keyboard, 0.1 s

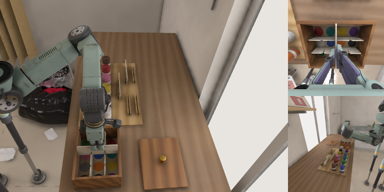R -105 768 479, 0 100 1, 11 1 -99, 2. Base. Camera 887, 6 72 69, 100 -8 0

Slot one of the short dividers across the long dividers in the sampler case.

> f7 x2
